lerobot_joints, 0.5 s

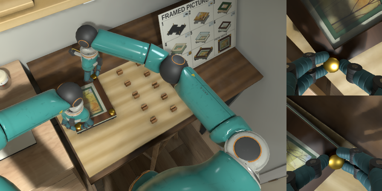R joints 105 29 -61 52 78 -95 95, 635 -60 868, 0 0 -100, 63 -77 0, 12, tips 0 -15 145, 12 11 146, -12 17 146. L joints 126 52 -102 107 -77 68 -55, 469 80 867, 1 1 -100, -65 -76 -1, 13, tips 0 14 144, 12 -15 146, -12 -16 147. Torso joints 407. Base. Camera 107 139 1728, 36 -33 -87, -54 -83 10
{"right_j1.pos": 104.8, "right_j2.pos": 29.1, "right_j3.pos": -61.3, "right_j4.pos": 52.3, "right_j5.pos": 78.4, "right_j6.pos": -95.0, "right_j7.pos": 94.7, "right_grip.pos": 10, "right_thumb_x.pos": 0.0, "right_thumb_y.pos": -15.4, "right_thumb_z.pos": 144.7, "right_index_x.pos": 11.5, "right_index_y.pos": 11.0, "right_index_z.pos": 146.0, "right_middle_x.pos": -11.5, "right_middle_y.pos": 17.1, "right_middle_z.pos": 146.4, "left_j1.pos": 126.3, "left_j2.pos": 52.0, "left_j3.pos": -102.2, "left_j4.pos": 106.5, "left_j5.pos": -77.3, "left_j6.pos": 67.9, "left_j7.pos": -54.7, "left_grip.pos": 10, "left_thumb_x.pos": 0.0, "left_thumb_y.pos": 14.2, "left_thumb_z.pos": 144.3, "left_index_x.pos": 11.5, "left_index_y.pos": -15.4, "left_index_z.pos": 146.0, "left_middle_x.pos": -11.5, "left_middle_y.pos": -15.8, "left_middle_z.pos": 146.9, "t1.pos": 406.7, "forward.pos": 0.0, "left.pos": 0.0, "turn_left.pos": 0.0}

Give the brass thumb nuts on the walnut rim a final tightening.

{"right_j1.pos": 104.8, "right_j2.pos": 29.5, "right_j3.pos": -61.1, "right_j4.pos": 52.8, "right_j5.pos": 78.7, "right_j6.pos": -95.2, "right_j7.pos": 90.7, "right_grip.pos": 12, "right_thumb_x.pos": 0.0, "right_thumb_y.pos": -18.2, "right_thumb_z.pos": 144.9, "right_index_x.pos": 11.5, "right_index_y.pos": 13.2, "right_index_z.pos": 146.4, "right_middle_x.pos": -11.5, "right_middle_y.pos": 19.1, "right_middle_z.pos": 146.5, "left_j1.pos": 126.5, "left_j2.pos": 51.9, "left_j3.pos": -102.3, "left_j4.pos": 106.4, "left_j5.pos": -77.1, "left_j6.pos": 67.8, "left_j7.pos": -50.3, "left_grip.pos": 0, "left_thumb_x.pos": 0.0, "left_thumb_y.pos": -8.8, "left_thumb_z.pos": 133.2, "left_index_x.pos": 11.5, "left_index_y.pos": 6.0, "left_index_z.pos": 136.5, "left_middle_x.pos": -11.5, "left_middle_y.pos": 6.6, "left_middle_z.pos": 136.4, "t1.pos": 406.7, "forward.pos": 0.0, "left.pos": 0.0, "turn_left.pos": 0.0}
